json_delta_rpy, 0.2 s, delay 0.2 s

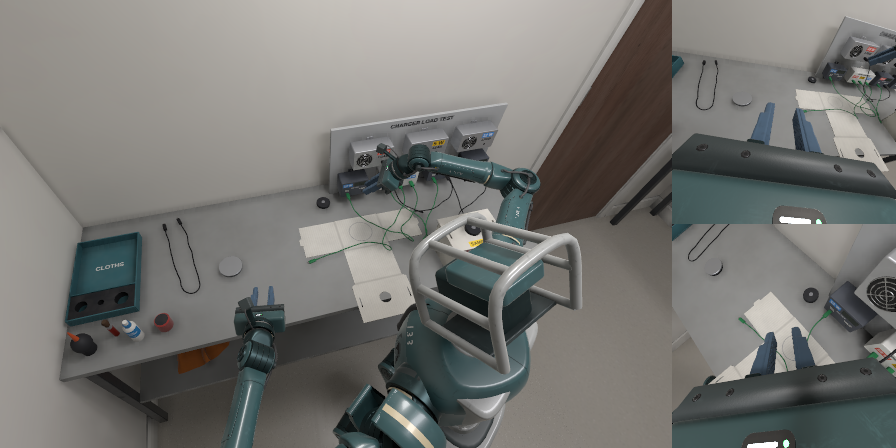R 502 -343 248, 58 26 -77, 42 -91 1, 23. L 476 148 273, 64 -67 -38, -72 -70 1, 27. Base. Camera 73 402 1139, 37 -50 -79, -78 -63 3

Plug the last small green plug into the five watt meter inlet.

{"right": {"position": {"x": 6.6, "y": 31.2, "z": -32.8}, "rotation": {"roll": 0.1, "pitch": -0.4, "yaw": 6.8}}}
